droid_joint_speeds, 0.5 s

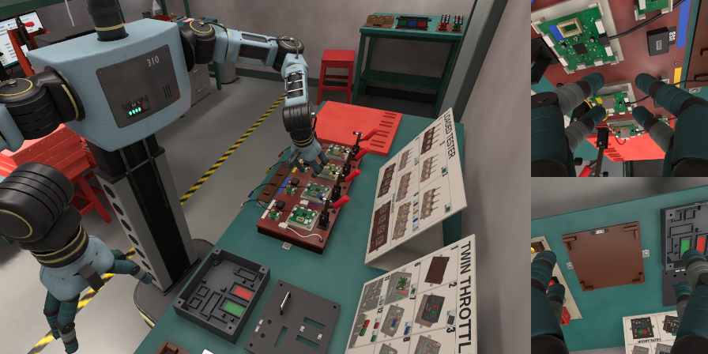R joints 80 79 -73 113 -89 97 123, 418 -359 258, 0 0 -100, 0 100 0, 112, tips 19 -66 131, 19 66 131, -19 66 131, -19 -66 131. L joints 66 55 -86 111 59 -96 52, 430 283 107, 3 34 -94, -100 10 0, 27, tips 19 22 131, 19 -21 131, -19 -22 131, -19 21 131. Torso joints 757. Base. Camera 787 -400 707, -48 60 -64, 81 59 -5

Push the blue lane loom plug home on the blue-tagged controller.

[0.00, 0.00, 0.00, 0.00, 0.00, 0.00, 0.00, 0.00, 0.000, 0.000, 0.000, 0.000, 0.000, 0.000, 0.000, 0.000, 0.000, 0.000, 0.000, 0.000, 0.02, -0.01, 0.01, 0.00, 0.09, 0.10, -0.39, 0.89, 0.000, -0.017, 0.000, 0.000, 0.016, 0.000, 0.000, 0.015, -0.001, 0.000, -0.015, 0.000, 0.000, 0.000, 0.000, 0.000]
